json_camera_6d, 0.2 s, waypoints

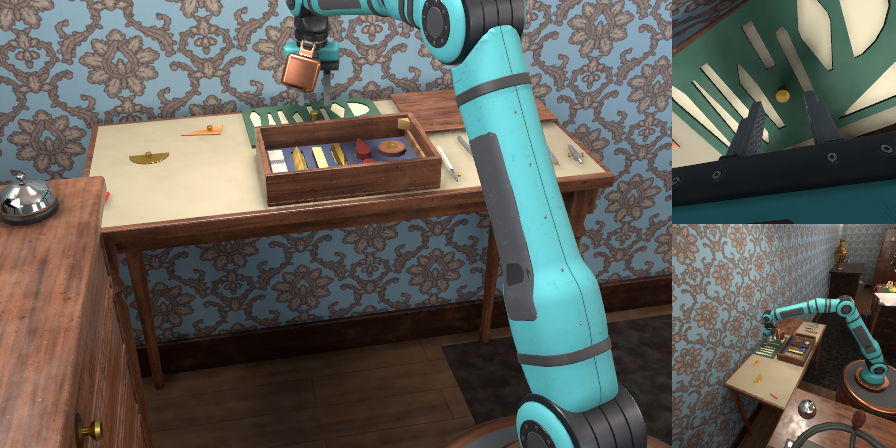R -48 -268 1620, 2 85 53, 100 1 -5, 43. Camera 688, -2 -85 -53
{"arm": {"position": [-0.048, -0.268, 1.620], "rotation": [0.048, -0.532, 0.845, 0.999, 0.010, -0.051], "gripper": 0.043}}

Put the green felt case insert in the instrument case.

{"arm": {"position": [-0.048, -0.260, 1.624], "rotation": [0.048, -0.532, 0.845, 0.999, 0.010, -0.051], "gripper": 0.035}}
